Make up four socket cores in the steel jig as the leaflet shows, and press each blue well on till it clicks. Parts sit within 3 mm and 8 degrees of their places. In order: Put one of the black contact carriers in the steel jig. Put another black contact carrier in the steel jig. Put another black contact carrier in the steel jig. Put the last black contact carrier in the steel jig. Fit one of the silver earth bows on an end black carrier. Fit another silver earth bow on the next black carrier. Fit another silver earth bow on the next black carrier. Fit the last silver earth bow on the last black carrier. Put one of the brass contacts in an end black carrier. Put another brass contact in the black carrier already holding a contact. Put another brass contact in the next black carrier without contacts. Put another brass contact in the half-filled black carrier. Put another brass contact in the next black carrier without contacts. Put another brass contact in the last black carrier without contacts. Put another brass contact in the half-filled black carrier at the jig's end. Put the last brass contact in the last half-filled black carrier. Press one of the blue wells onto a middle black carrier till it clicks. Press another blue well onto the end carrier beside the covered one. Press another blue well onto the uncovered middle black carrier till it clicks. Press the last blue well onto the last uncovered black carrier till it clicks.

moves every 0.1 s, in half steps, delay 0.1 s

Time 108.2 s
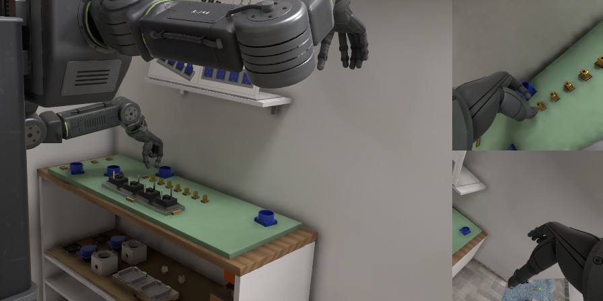C514 R555518508500600500567500574081t513490603i518589604m503590605r489590602l476588586e518505425 L451615641500600500435500424010t512477604i513445605m506463562r492466555l482467550e377574576

hold
hold
hold
hold
L497510498
L497522498
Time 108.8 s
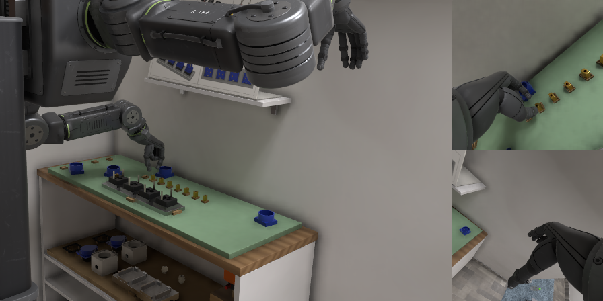C514 R555518508500600500567500574081t513490603i518589604m503590605r489590602l476588586e518505425 L451617641500600500435500424010t512477604i513445605m506463562r492466555l482467550e378575576

L497530498
L497528498t500497500i500502500
L497520501t500495500i500504500
L497512501i500504500
Lt500498500i500502500
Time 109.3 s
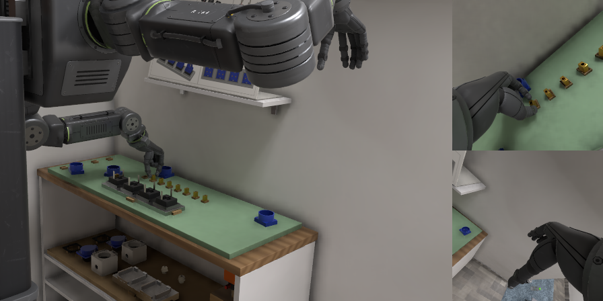C514 R555518508500600500567500574081t513490603i518589604m503590605r489590602l476588586e518505425 L451622641500600500435500424006t513474605i513447605m506463562r492466555l482467550e379575575

Lt500496499i500504499m500500499r500500499l500500498
Lt500499500i500501500m499500500r500501500l500500499
Lt500496499i500504499m500500499r500500499
Lm500500498r500500498l500499499
Lt501496499i501504499m500500497l500500498
L498496499r500500498
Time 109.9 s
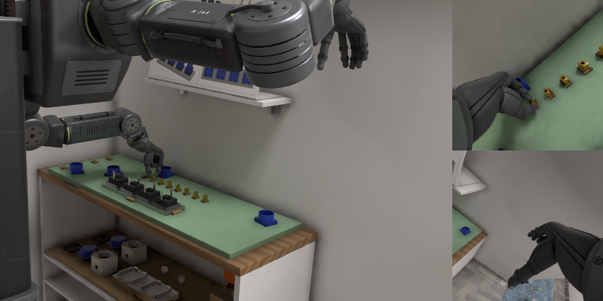C514 R555518508500600500567500574081t513490603i518589604m503590605r489590602l476588586e518505425 L451623641500600500435500424002t512471604i513450605m506463560r492466554l482467549e379575575

L498492499m500500498r500500498l500500498
L498484499t500496499
L496476500l500499499
L493466496
L487460490
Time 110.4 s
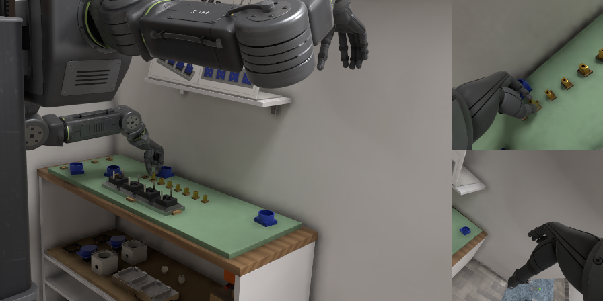C514 R555518508500600500567500574081t513490603i518589604m503590605r489590602l476588586e518505425 L451620641500600500435500424002t513471604i514450605m506463558r492466551l482467546e378575575

L475456476
L457452459
L439454441
L427458430500500500500
L423466425
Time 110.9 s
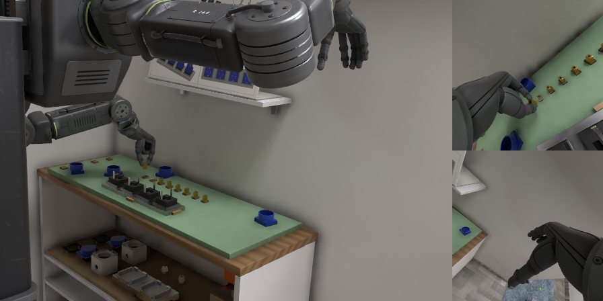C514 R555518508500600500567500574081t513490603i518589604m503590605r489590602l476588586e518505425 L444610634500600500435500424002t513471604i514450605m506463558r492466551l482466546e371575572

L428476428500500500500
L440490440
L454508455
L470520471500500500500
L483524485
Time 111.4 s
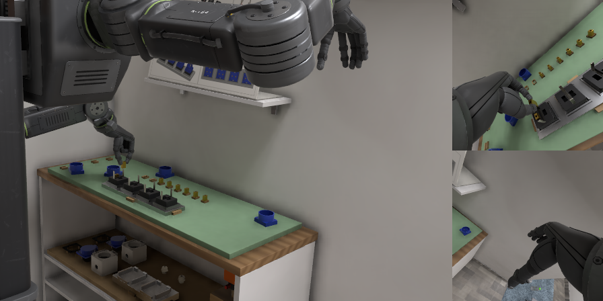C514 R554518508500600500567500574081t513490603i518589604m503590605r489590602l476588586e518505425 L431607621501600501435501424002t513471604i514450605m506463558r492466551l482466546e356573560

L491522495
L497516498
L498512499
L498508499
L497506501
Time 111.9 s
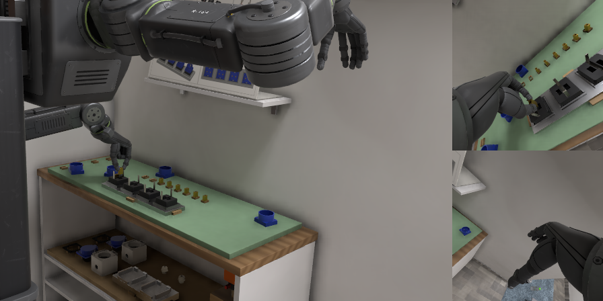C514 R555518508500600500567500574081t513490603i518589604m503590605r489590602l476588586e518505425 L430612620500600501435501424002t513471604i514450605m506463558r492466551l482466546e354573557

hold
hold
hold
L498504499
L498510499
L498516499
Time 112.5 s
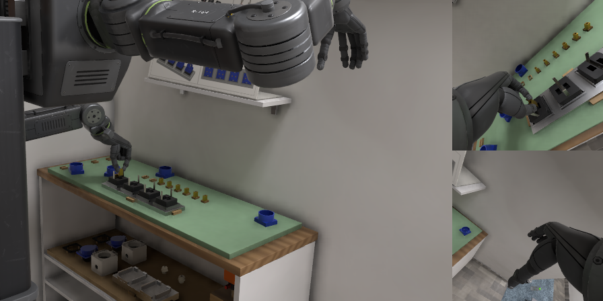C514 R555518508500600500567500574081t513490603i518589604m503590605r489590602l476588586e518505425 L430613620500600501435501424002t513471604i514450605m506463558r492466551l482466546e354573557

L496518500t502496499m500500499
L496518500
L498516499
L498512499
hold
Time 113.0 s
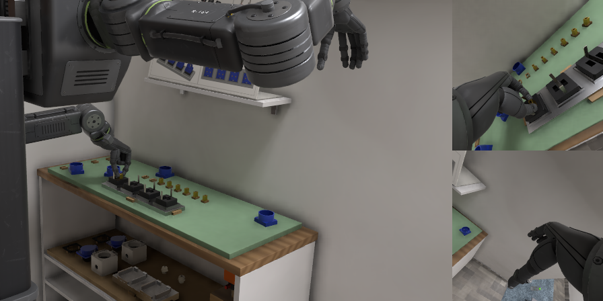C514 R554518508500600500567500574081t513490603i518589604m503590605r489590602l476588586e518505425 L430616620500600501435501424002t514471604i514450605m506463557r492466551l482466546e355573557

hold
hold
Lt500497499i500503499
Lt500499500i500501500
Lt500501500i500499500
Lt500501500
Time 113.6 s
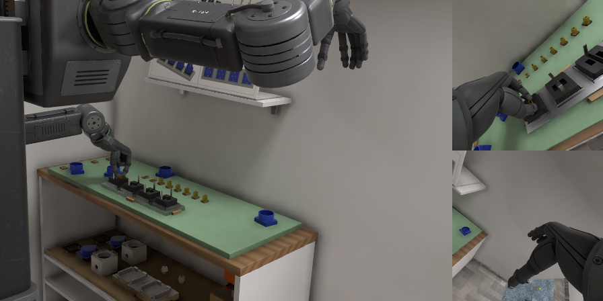C514 R555518508500600500567500574081t513490603i518589604m503590605r489590602l476588586e518505425 L430617620500600501435501424002t514471604i513450605m506463557r492466551l482466546e355573556

Lt500502500i500498500
Lt500503500i500497500
Lt500503500i500497500
Lt500503500m500500502r500500502l500500501
Li499498500
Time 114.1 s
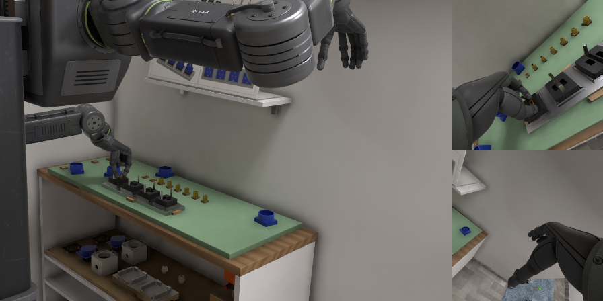C514 R555518508500600500567500574081t513490603i518589604m503590605r489590602l476588586e518505425 L430617620500600501435501424007t514475605i514447605m506463557r492466551l482466546e355573556

Lt499501500l500500501
L497498501t499501500m500500502r500500502l500500501
Ll500500501
L497496501m500500502r500500502l501501503
L498490499m500500502
L498484499l500500501
L498474499
